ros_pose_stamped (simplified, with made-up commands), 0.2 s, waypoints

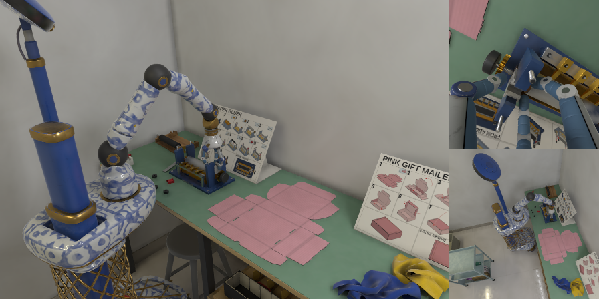R 455 -185 106, -3 -2 -100, 27 96 -2, 36, tips 0 -38 147, 18 11 148, -17 10 147. Base. Camera -823 -1084 915, 76 49 -43, 52 -85 -6
pose: {position: {x: 0.4555, y: -0.1850, z: 0.1062}, orientation: {x: -0.135, y: -0.991, z: 0.010, w: 0.014}}
gripper: {position: 0.0364}
thumb: {thumb_x: 0.0000, thumb_y: -0.0377, thumb_z: 0.1466}
index: {index_x: 0.0180, index_y: 0.0107, index_z: 0.1479}
middle: {middle_x: -0.0174, middle_y: 0.0099, middle_z: 0.1471}
base: {forward: 0.0000, left: 0.0000, turn_left: 0.000}

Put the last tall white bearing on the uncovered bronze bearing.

pose: {position: {x: 0.4555, y: -0.1850, z: 0.1069}, orientation: {x: -0.135, y: -0.991, z: 0.010, w: 0.014}}
gripper: {position: 0.0374}
thumb: {thumb_x: 0.0000, thumb_y: -0.0383, thumb_z: 0.1469}
index: {index_x: 0.0189, index_y: 0.0110, index_z: 0.1469}
middle: {middle_x: -0.0180, middle_y: 0.0102, middle_z: 0.1471}
